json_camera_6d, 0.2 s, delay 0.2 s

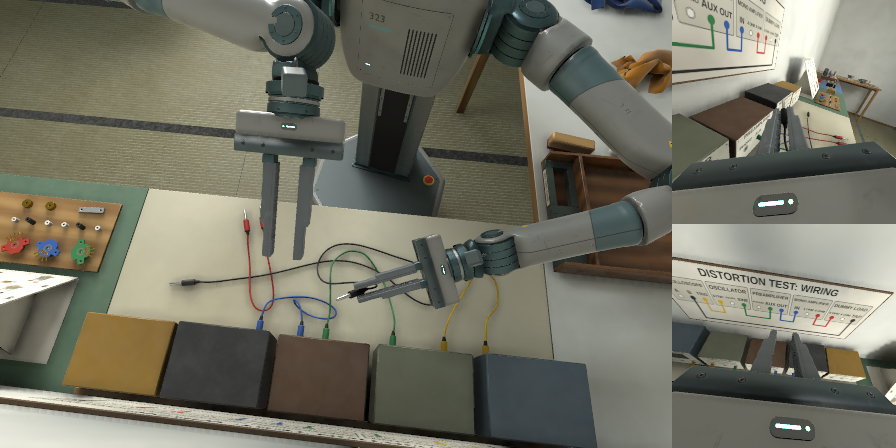R -68 30 525, -10 98 19, -99 -11 4, 28. L 48 126 757, -96 28 3, -28 -96 5, 13. Camera 925, 1 -41 -91
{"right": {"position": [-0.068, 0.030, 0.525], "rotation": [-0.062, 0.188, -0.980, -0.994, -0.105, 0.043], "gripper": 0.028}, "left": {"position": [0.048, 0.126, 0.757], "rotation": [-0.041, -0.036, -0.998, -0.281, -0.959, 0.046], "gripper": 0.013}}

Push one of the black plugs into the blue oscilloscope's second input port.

{"right": {"position": [-0.066, 0.030, 0.524], "rotation": [-0.061, 0.187, -0.981, -0.994, -0.105, 0.042], "gripper": 0.028}, "left": {"position": [0.148, 0.156, 0.753], "rotation": [0.130, -0.021, -0.991, -0.617, -0.785, -0.064], "gripper": 0.000}}
